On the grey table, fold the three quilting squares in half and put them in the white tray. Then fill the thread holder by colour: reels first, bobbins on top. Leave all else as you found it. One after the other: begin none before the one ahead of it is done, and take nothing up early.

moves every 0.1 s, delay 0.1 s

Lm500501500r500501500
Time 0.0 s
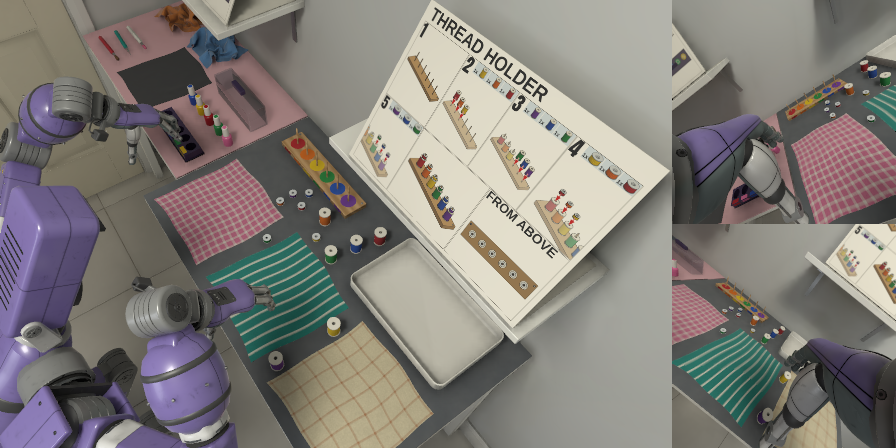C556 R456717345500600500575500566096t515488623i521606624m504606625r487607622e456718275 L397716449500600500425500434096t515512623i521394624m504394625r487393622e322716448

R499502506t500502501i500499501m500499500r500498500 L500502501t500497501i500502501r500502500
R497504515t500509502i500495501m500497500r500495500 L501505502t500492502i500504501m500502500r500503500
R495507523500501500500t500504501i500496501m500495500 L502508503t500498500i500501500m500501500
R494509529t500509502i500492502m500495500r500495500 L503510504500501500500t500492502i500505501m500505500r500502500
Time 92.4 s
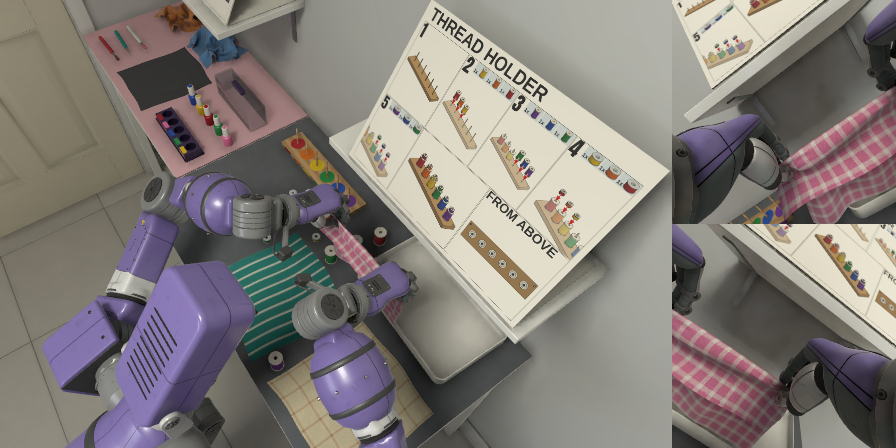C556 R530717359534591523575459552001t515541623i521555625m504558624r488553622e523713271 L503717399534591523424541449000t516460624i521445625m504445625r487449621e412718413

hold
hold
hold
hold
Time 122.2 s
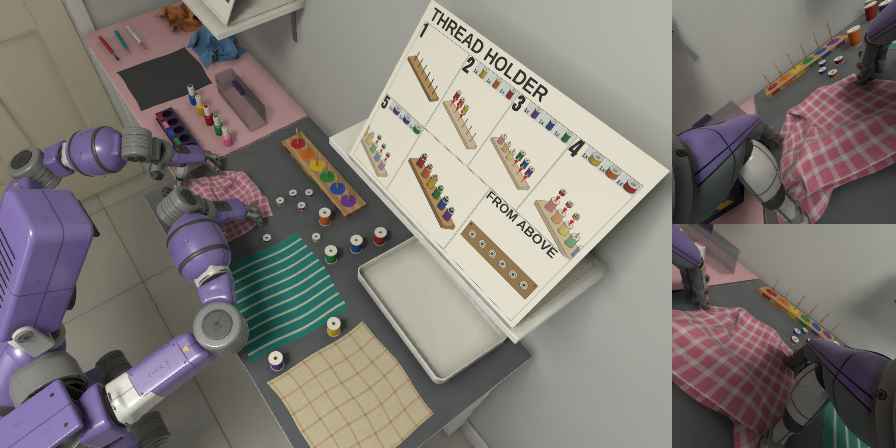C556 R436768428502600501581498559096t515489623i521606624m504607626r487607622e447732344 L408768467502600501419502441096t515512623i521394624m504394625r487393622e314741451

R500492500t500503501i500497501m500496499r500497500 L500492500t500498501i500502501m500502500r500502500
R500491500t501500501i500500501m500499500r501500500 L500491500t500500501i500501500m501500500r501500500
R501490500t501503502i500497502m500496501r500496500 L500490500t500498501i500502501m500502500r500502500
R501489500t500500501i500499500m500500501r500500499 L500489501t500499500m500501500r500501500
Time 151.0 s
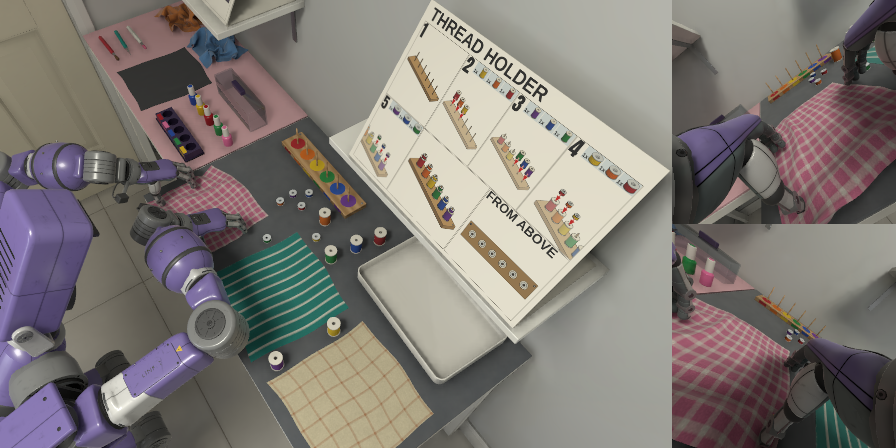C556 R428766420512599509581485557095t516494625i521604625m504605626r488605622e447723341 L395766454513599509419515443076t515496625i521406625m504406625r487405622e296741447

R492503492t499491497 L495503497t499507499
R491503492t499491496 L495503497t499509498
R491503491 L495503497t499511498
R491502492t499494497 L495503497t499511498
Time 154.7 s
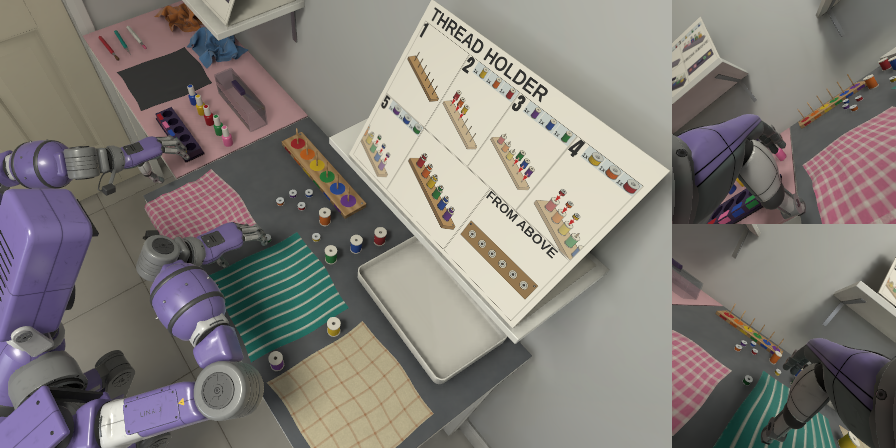C556 R449745398528593522574464557085t515497625i521597626m504598625r488597622e458717309 L394751465537588529430547447075t515499624i521408625m504408625r487408622e285739442

R521492487502499496500t500503500i500497500m500495500r500496500 L500495509504499493500
R511496494t500501500i500499500m499500500r500496500 L500498505502499496500
R504498498501500499500t500506501i500497500m500499500
R500500500t500502500i500500499m500498500
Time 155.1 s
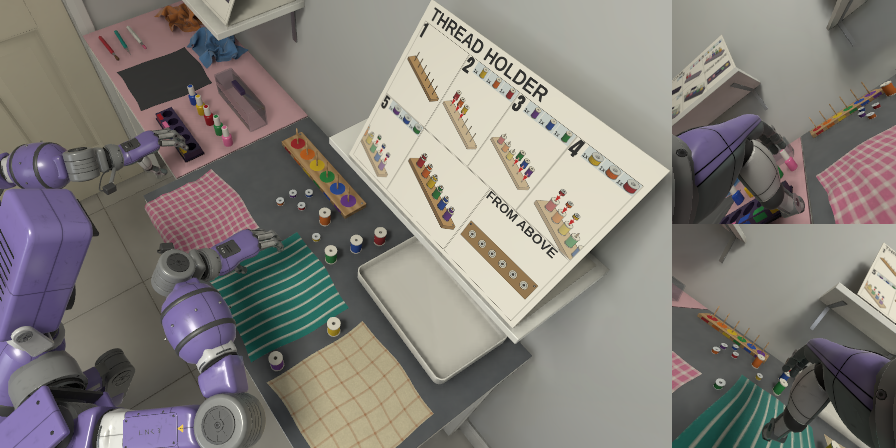C556 R458741392533591526571458556077t515500625i521593626m504593625r488592622e459719298 L394748469545582535435557449072t515497624i521409625m504409625r488409622e283739441

Ri501500500m500499500
Rt500505500i500497500m500498500
Rt500499500i500498500m500499500
Rt500504500i500496500m500498500 B498501499
Rt500498500i500501500m500499500 B490506498
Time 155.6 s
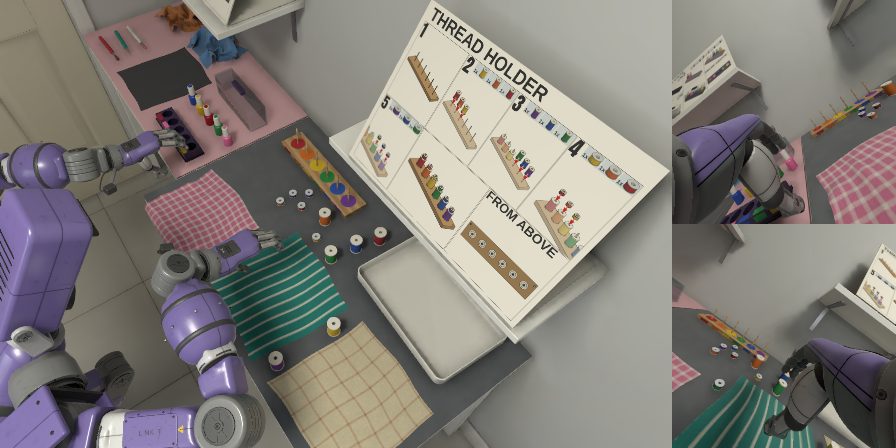C556 R458741392533591526571458556070t515505625i521590625m504591625r488591622e459719298 L395749469545582535435557449072t515497624i521409625m504409625r488409622e283739441

B478512496
Rm500501500 B467519494
B458524492
B451528490
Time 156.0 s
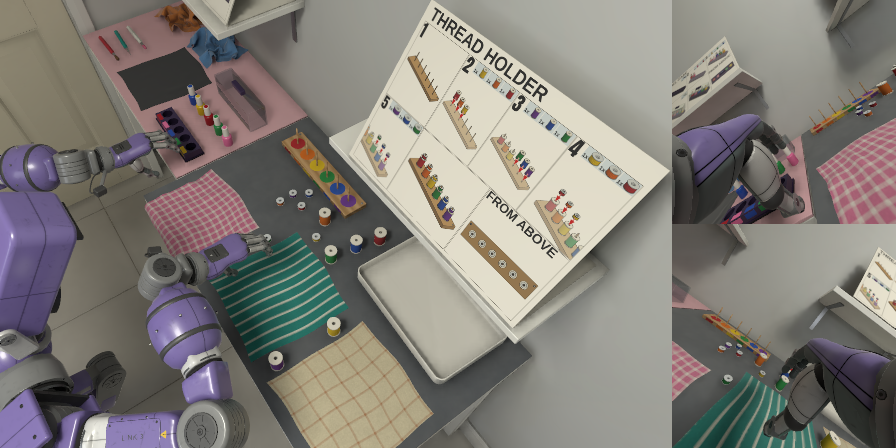C556 R450741389533591526572458555072t515504625i521590625m504590625r488591622e450719295 L387749467545582535435557450072t515497624i521409625m504409625r488409622e275739440

B446531489
B444532488
B444532488
B448530489
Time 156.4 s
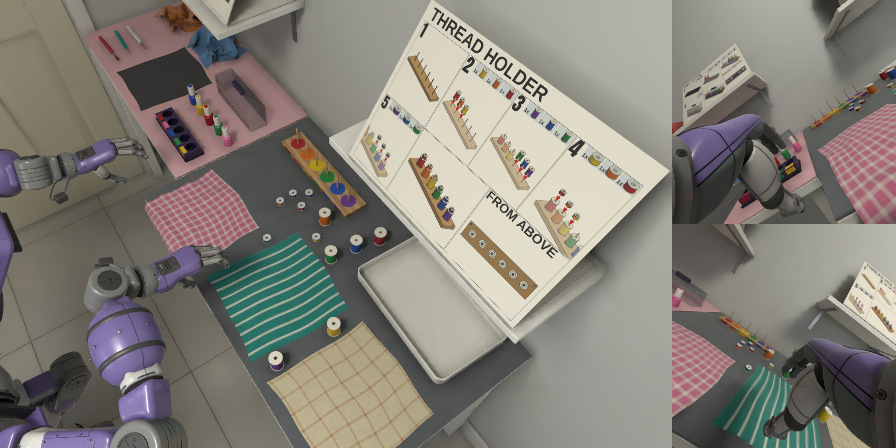C556 R427741381534591525574458553072t515503625i521590625m504591625r488591622e424719287 L367749461547582533433557452072t515497624i521409625m504409625r488409622e254739437

B453527491
B460523492
B470517494
B480511496
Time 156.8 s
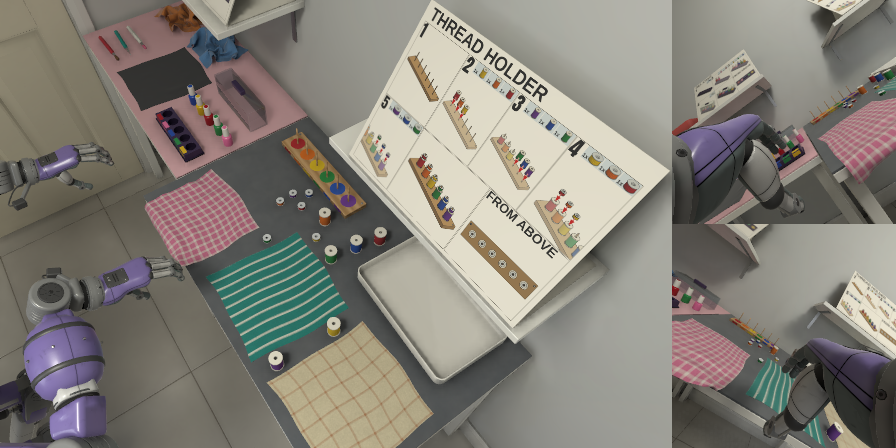C556 R405741374535590524575457551072t515503625i521590625m504591625r488591622e400719281 L347748456548582532432557454072t515497624i521409625m504409625r488409622e234739436

B491505498
hold
hold
hold
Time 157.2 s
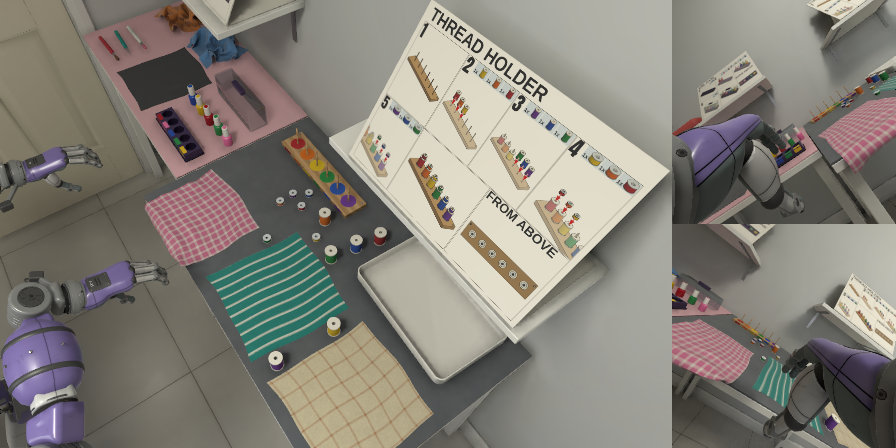C556 R400741372535591523575458550072t515503625i521590625m504591625r488591622e393719279 L342748454548582531432557455072t515497624i521409625m504409625r488409622e229739435

hold
hold
hold
R503500505500500501500 L506500501499500501500
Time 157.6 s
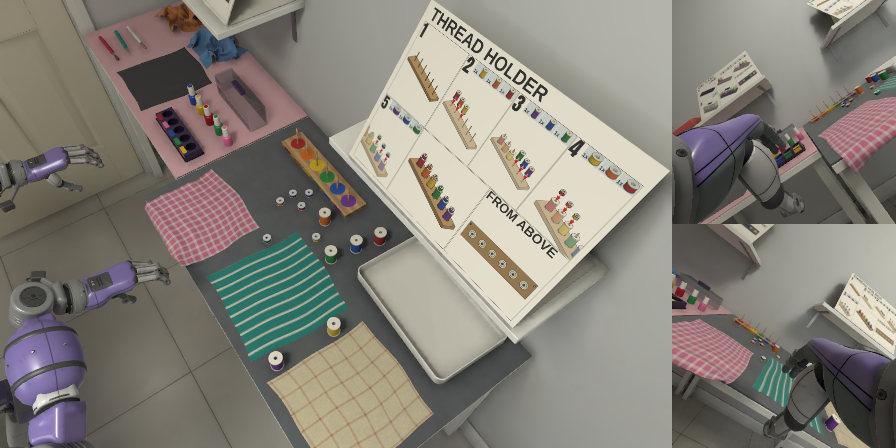C556 R400741373535591523575458550072t515503625i521590625m504591625r488591622e393719279 L343749454548582531432557455072t515497624i521409625m504409625r488409622e229739435

R507501511499500501500 L513500502499500502500
R510503517498499502500 L520501502498500503500
R512503520498499503500 L523501502497499504500
R514503522498499503500 L526501503497499505500
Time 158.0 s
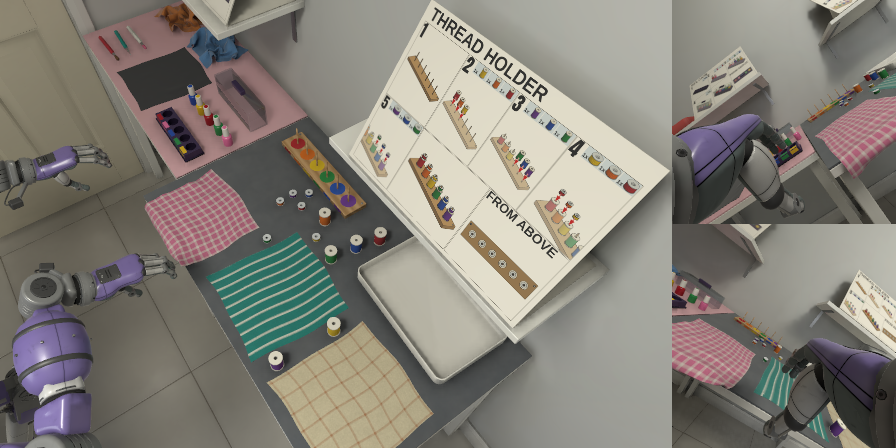C556 R403742378533592522576461552072t515503625i521590625m504591625r488591622e394719282 L349749455545584529430554453072t515497624i521409625m504410625r488409622e235740438

R515504524498500503500 L528501503497499505500
R516505526498500503500 L530502503497499505500
R516505527498499503500 L531502502497499505500
R517506528498499503500 L531503502497500505500
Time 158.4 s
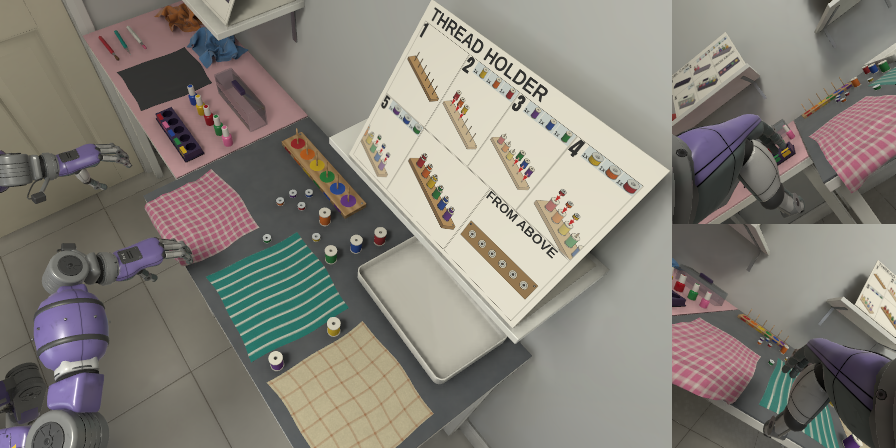C556 R410743388528594519578466553072t515503625i521590625m504591625r488591622e394720292 L361750456538589526427546449072t515497624i521409625m504410625r488409622e251741442

R517506528498499504500 L531502502497500505500e538496501
R515506526498500503500 L529503501496499506500e534494500
R514506525499500503500 L527503499497499505500
R513508523499500503500 L523504499497499505500
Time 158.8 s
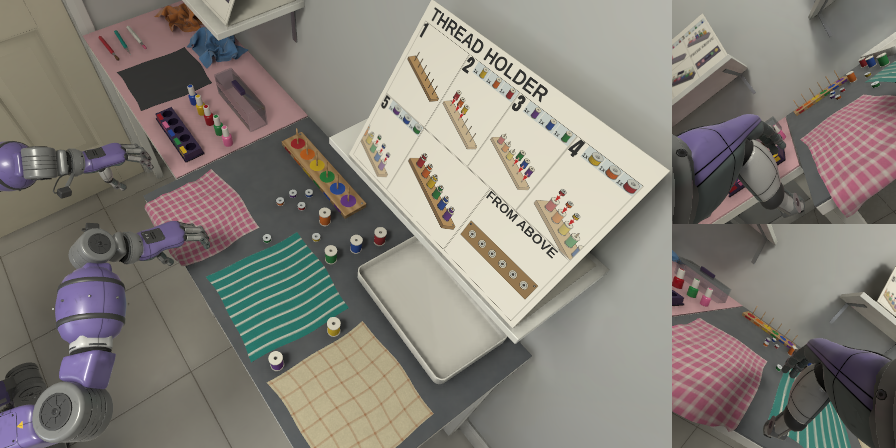C556 R416746400523596515579473555072t515503625i521590625m504591625r488591622e392721303 L373751457530593521424536447072t515497624i521409625m504410625r488409622e267740443

R512507521499500502500t500499500i500501500r500501500 L521502498497500504500r500499500
R509508519498500502500 L518503497497500504500
R509509518498500502500t500497500i500503500m500503500r500503500 L516505496497500504500t500501500i500499500m500499500
R508512517499500502500 L515506495497500504500
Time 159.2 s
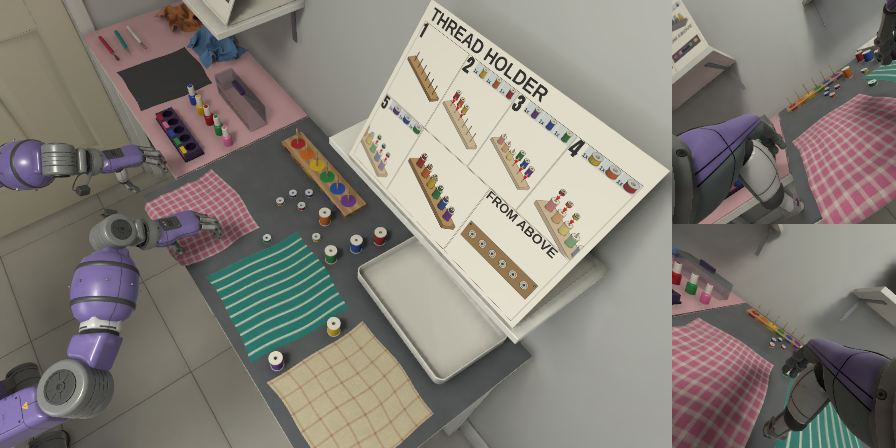C556 R421750408518597513580478556074t515503625i521591625m504591625r488592622e389722313 L381753455523596516422529445072t515497624i521409625m504409625r487408622e279739441

R508514517499500502500t500496500i500503500m500504500r500503500 L515507495497500504500t500502500i500498500m500498500r500498500
R508515517499500502500i500503500m500503500r500503500 L515508495498500504500
R507515516499500502500t500496500i500504500m500504500r500504500 L513508495498500504500t500502500i500498500m500498500r500498500
R506515514499500502500 L512508495497500504500t500502500
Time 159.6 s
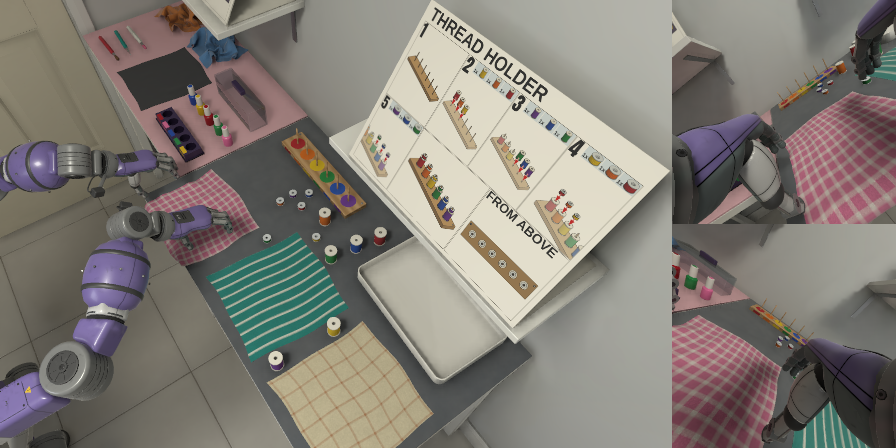C556 R424755416515598511581482556082t515498625i521596626m504596626r488596622e386725321 L388756453517598512420521444076t515498624i521408625m504408625r487407622e287738439

R505515511499500501500t500497500i500503500m500503500r500503500 L510508496498500503500t500502500m500498500r500499500
R504512508499500501500 L507508497499500502500i500499500r500499500
R503511505 L504508498499500501500
R501509503 L503509499
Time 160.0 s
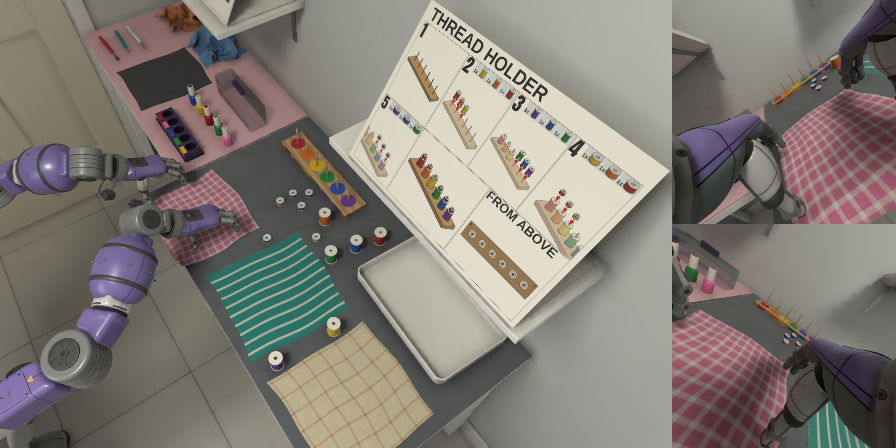C556 R426761420513599509581485557090t515494625i521599625m504599626r488599622e383728328 L391759451513599509419516443080t515501624i521406625m504406625r487406622e293739437

R500508501 L501509500
R500506500 L500509500
R500507500 L499510500
R500506500 L500510500
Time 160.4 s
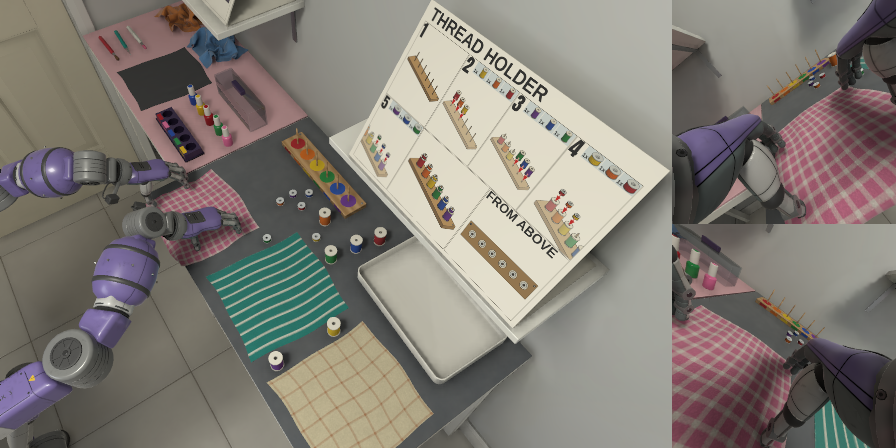C556 R426765420513599509581484557090t515494625i521599625m504599626r488600622e383730329 L391763451513599509419516443080t515501624i521406625m504406625r487405622e293740437

R500505500 L500508500
R500504500 L500506500
L500504500
R500503500
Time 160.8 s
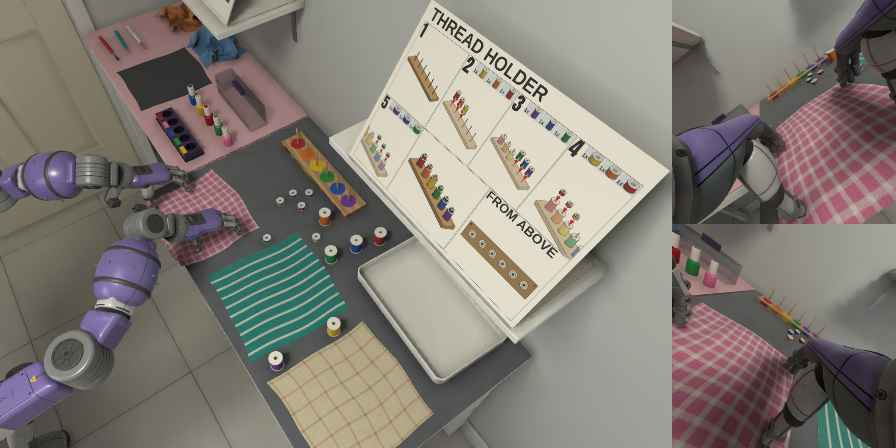C556 R426766420513599509581484556090t514494625i521599625m504599626r488600622e383731328 L391766451513599509419516443080t515501624i521406625m504406625r487405622e292742437

R500503499t501500499
R499503498t501499499
R498503498
R497503497
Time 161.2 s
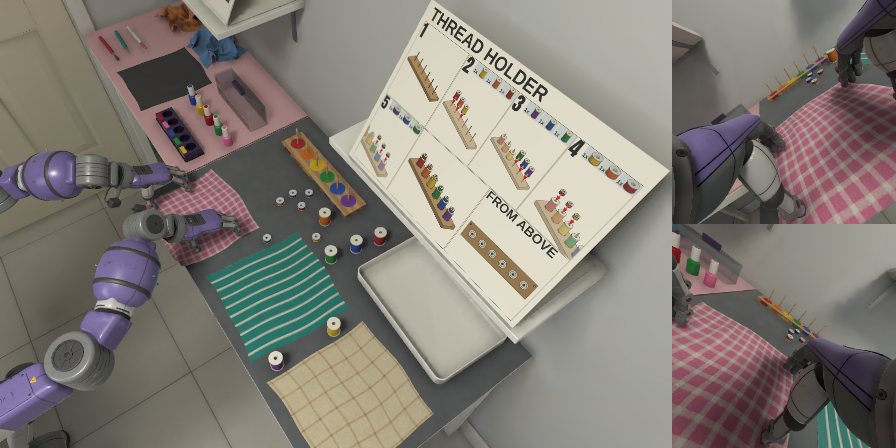C556 R425766420512599509581485557088t515496624i521599625m504599626r488600622e383731328 L391766451513599509419516443080t515500624i521406625m504406625r487405622e292742437

R496503496
R495503494t500495499
R494503494t499493499
R493503494t499492499 Lt500501501
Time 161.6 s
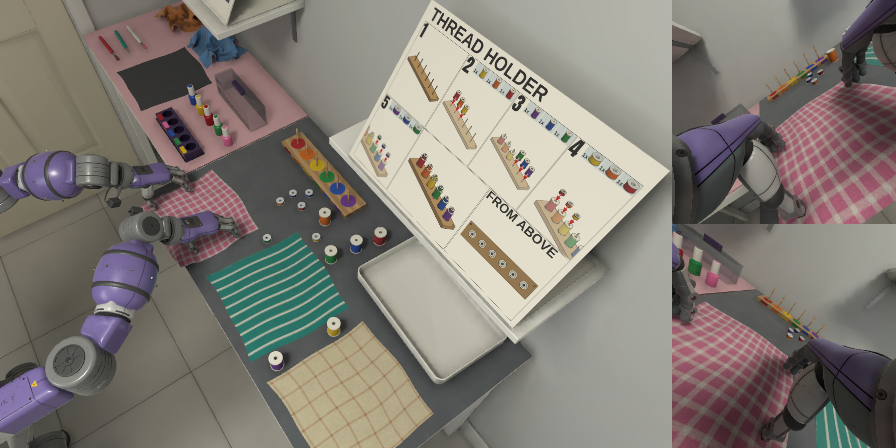C556 R424766418513599509581484556085t516499625i521599625m504599626r488600622e385730326 L391766451513599509419516443080t515500624i521406625m504406625r487405622e292742437

R493504493t499491498
R493504492t499491498
R494504493t498490498 L500503500
R494504494
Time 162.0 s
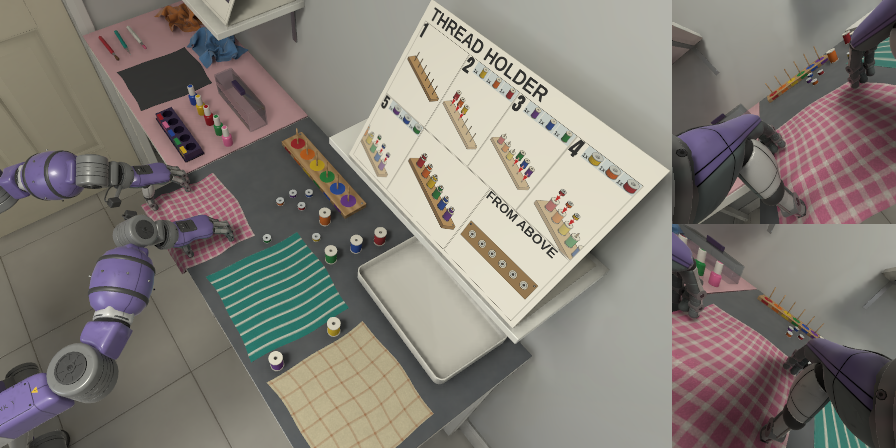C556 R421766415513599509581484556087t516497625i521599625m504599626r488600622e387730322 L391766451513599509419516443079t515500625i521406625m504406625r487405622e292742437

R494503494t498491498 Lt501501499
R496503495 Lt501502499
R497503496t499494498
Rt499496498
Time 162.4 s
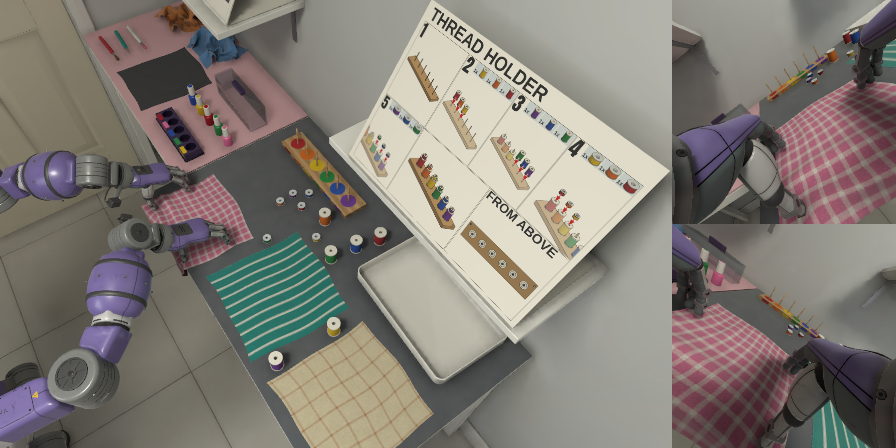C556 R419766413513599509581484556092t515492624i521599625m504599626r488600622e388730319 L391766451513599509419516443080t515500625i521406625m504406625r487405622e292742437

hold
Rt498496498
hold
hold
R501503501t499497500 L501503501
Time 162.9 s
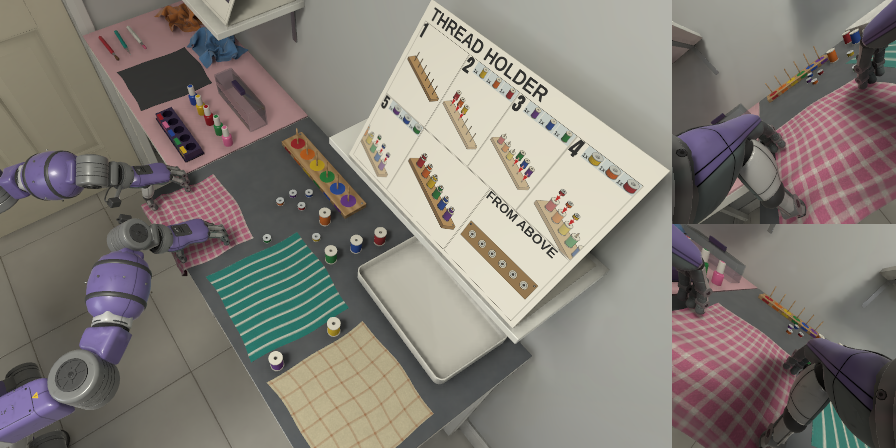C556 R419766413512599509581485556092t515492623i521599625m504599626r488600622e388730319 L391766451513599509419516443080t515500624i521406625m504406625r487405622e292742437

R503503502t499498500 L502503502t501502499e500497500
R505503503 L503503502
R506502504t499500500 L503502502
R507502505t499503501 L503502502
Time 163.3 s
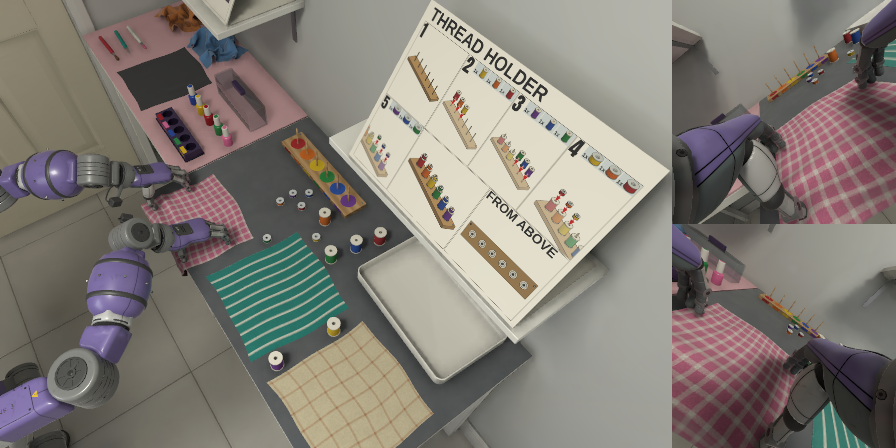C556 R420766414512599509581485556095t515489623i521599625m504599626r488600622e388730320 L392766452513599509419516443082t515503623i521406625m504406625r487405622e293741437

R508502505t499505501 L504502503t500498501
R509502505t499508502 L505502503t500497501
R509502506t499509502 L505502503t500495501
R508502506t500509502 L504502503t500493501
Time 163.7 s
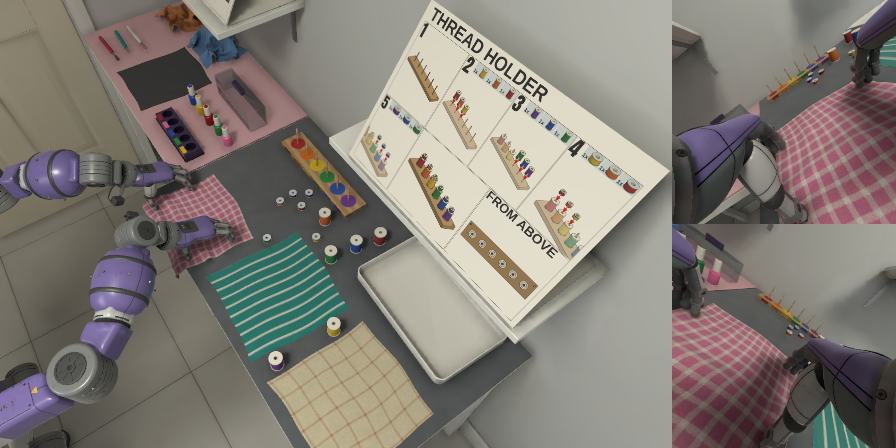C556 R423766415512599509581485557096t514488623i521599625m504599626r488600622e387730322 L393766452513599509419515443085t515506623i521406625m504406625r487405622e294741436

R508502505t500510502 L504502503t500492501
R508502505t500510502 L504502503t500491501
R508502505 L504502503t500491501
R507502505t501509502 L504502503t500491501
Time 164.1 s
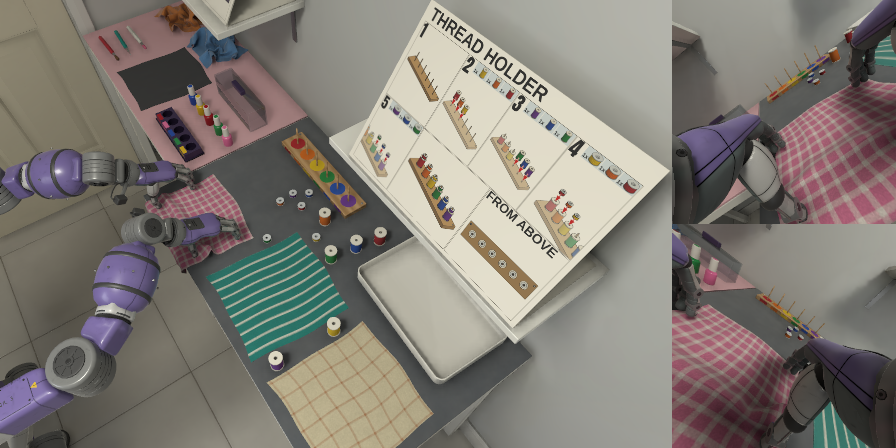C556 R425766417512599509581485557093t514492623i521599625m504599626r488600622e385731325 L394766453513599508419515443083t515504624i521406625m504406625r487405622e295741436

R506502505t501509502 L504502503
Lt500492501
R503502502t501508502
R503500502 L501499502t500493501
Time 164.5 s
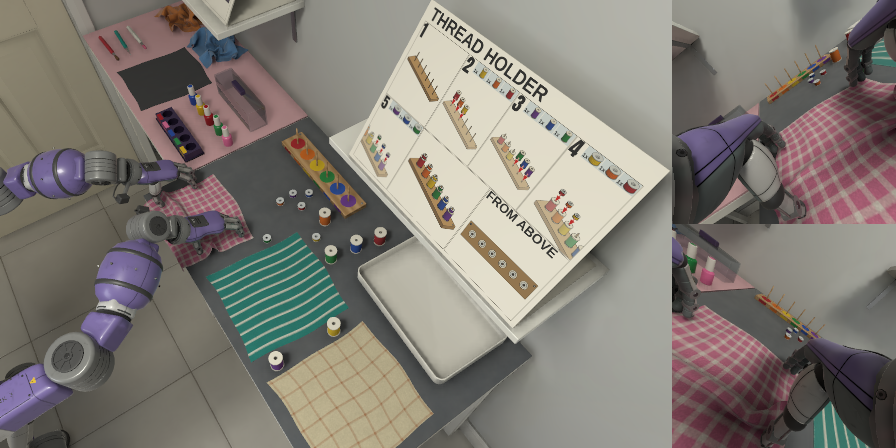C556 R427766419512599509581485557090t514494624i521599625m504599626r488600622e383731328 L395766454513599508419515443080t515501624i521406625m504406625r487405622e296741435

R502496502 L501495502
R501491501t501505501 L501490501t500498501
R499487500t500499500 L500487499t500504500
R498486497501500499500t500495499 L497487499501500499500t500505499
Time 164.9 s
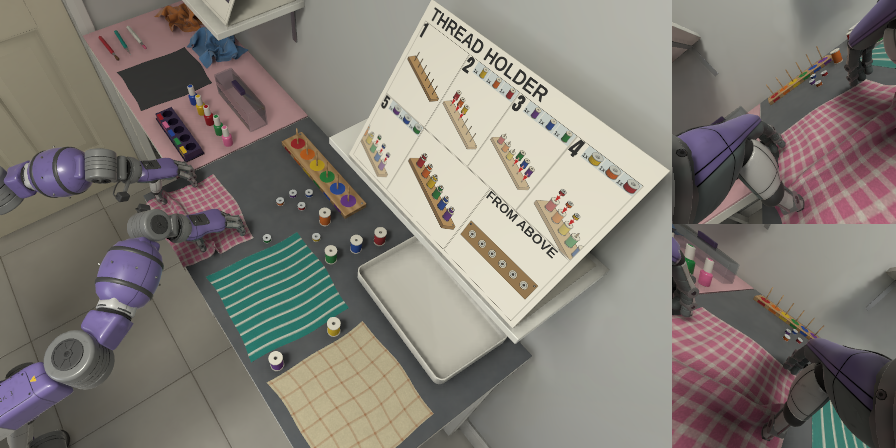C556 R428764419513599509581485557083t515501626i521599625m504599626r488600622e383730328 L396764455513599509419516443074t515495625i521406625m504406625r487405622e297740435

R497486493501500498500t500494499r500499500 L494490499502500498500t500503499
R496485486502500496500t500501500i500498501m500499500 L489489498503500496500t500502500
R493484480503500495500t500499499i500498500 L484489497504500494500t500499500r500501500
R490483475505500494500t500501500 L480489496505500493500t500501500i500501500m500501500
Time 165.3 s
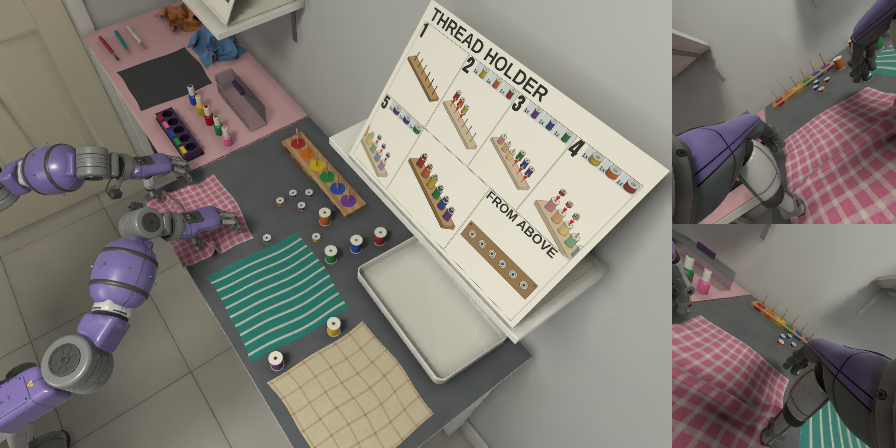C556 R427759417515598510581482556088t515496625i521599626m504599626r488599622e385727323 L394760454515598511419519444079t515499624i521406625m504406625r487405622e294739437

R488483472505500494500t500504501i500497500m500498500r500498500 L477489496505500492500t500499500
R488483468505500493500t500499500i500501500m500501500 L475489495506500491500t500497500i500502500m500502500
R487483467505500493500t500502500i500499500m500499500r500497500 L473490495507500490500t500499500r500501500e464502508
R487484467505500493500t500497499m500498500r500499500 L474491495507500490500t500497500i500502500
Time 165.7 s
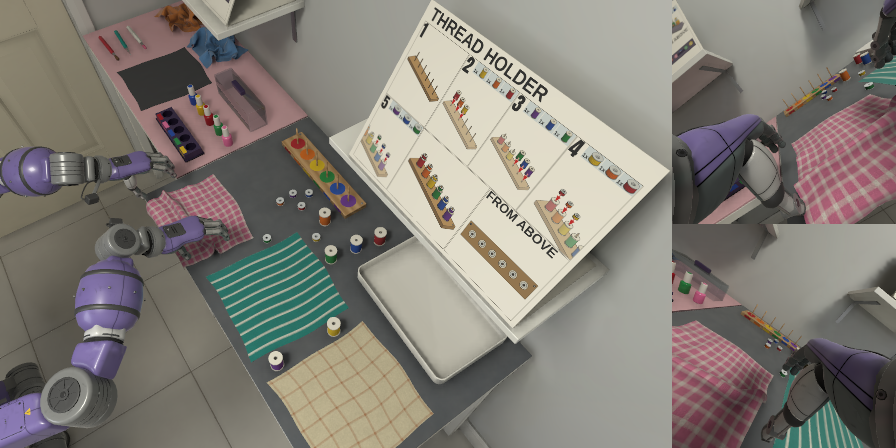C556 R423751405526595518578469554083t515499626i521596626m504597626r488597622e392724307 L384754453528594520423534446077t515499625i521407625m504407625r487406622e281741441

R488485468505500493500t500501499i500497500m500496500r500496500 L474492495506500491500t500501500i501500500r500502500
R489486470505500493500t500501499i500497500m500496500 L476493495506500492500t500496500i500502500m500502500
R490488474504500494500t500503500i500497500m500495500r500496500 L479494496505500492500t500499500i500501500r500502500
R491491478503500495500t500504500i500497500 L482495497504500493500t500496500i500502500
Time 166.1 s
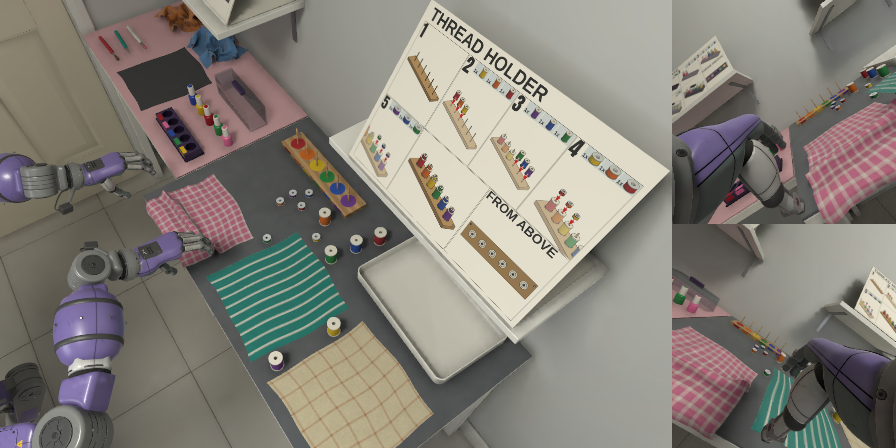C556 R418744392536590526574456551080t515499625i521594626m504594626r488593622e394723292 L374750451540587529429550450074t515497625i521409625m504408625r487408622e267742443

R493494483502500496500i500500499m500499500 L486497498503500495500t500501500i500501500
R497497491t500508500i500497500m500499500 L493499499
Rt499500500i500501500
R500500500500500500500t500499500i500499500
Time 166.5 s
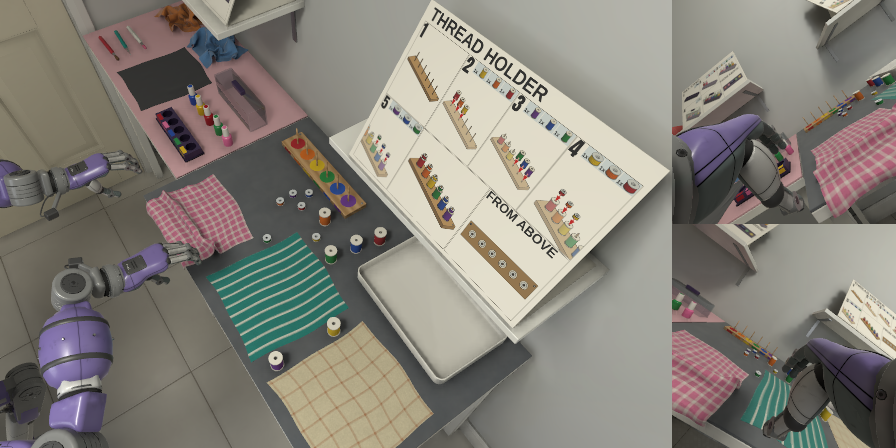C556 R415741384541587529571450550072t515504625i521592625m504591625r488592622e394723284 L368748450547582533433557453071t515496625i521410625m504409625r488409622e259744443

hold
hold
B501499500
B507497501
B517492503
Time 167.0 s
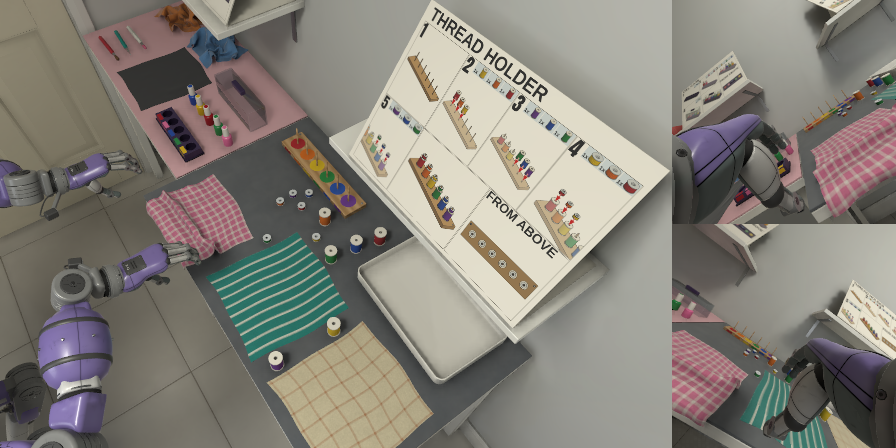C556 R415741384541586529571450550072t515503625i521590625m504591626r488592622e395723284 L369748450547582533433557453072t515496625i521410625m504409625r488409622e259744443

B529487506
B540482508
B548478509
B554475510
